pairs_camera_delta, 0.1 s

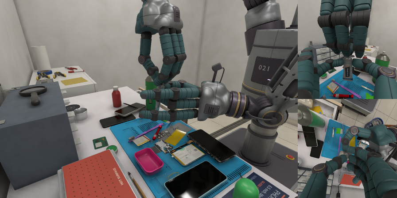R 43 -81 553, 10 94 32, 78 13 -62, 5, tips 0 -17 231, 37 9 233, 0 16 235, -37 9 233. L 36 -33 572, -94 -20 27, 33 -40 86, 26, tips 0 30 208, 37 -139 226, 0 -24 210, -37 -125 232. Camera 1135, -2 -92 -39

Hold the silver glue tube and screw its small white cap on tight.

R: position x=+1 y=-1 z=+1 rotation rx=+0.3 ry=+24.7 rz=+10.2 grip=-5 thumb thumb_x=+0 thumb_y=+5 thumb_z=-2 index index_x=+0 index_y=+0 index_z=+0 middle middle_x=+0 middle_y=-5 middle_z=-2 ring ring_x=+0 ring_y=+0 ring_z=+0 | L: position x=+0 y=+0 z=+0 rotation rx=+0.0 ry=+0.0 rz=-0.1 grip=-15 thumb thumb_x=+0 thumb_y=-4 thumb_z=-2 index index_x=+0 index_y=-3 index_z=-2 middle middle_x=+0 middle_y=+7 middle_z=-3 ring ring_x=+0 ring_y=+0 ring_z=+0
